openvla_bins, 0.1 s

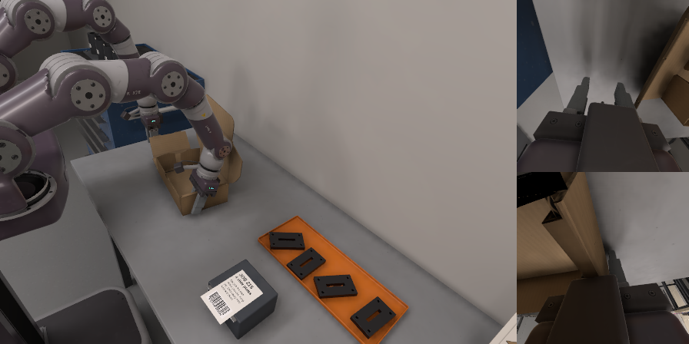R -201 111 945, -38 84 39, 52 54 -66, 23. L -415 -118 1189, -4 85 53, 54 47 -70, 48. Base. Camera 683, 9 -80 -59

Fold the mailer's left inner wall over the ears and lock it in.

128 128 128 128 128 128 65 130 127 123 116 132 121 153 128 128 128
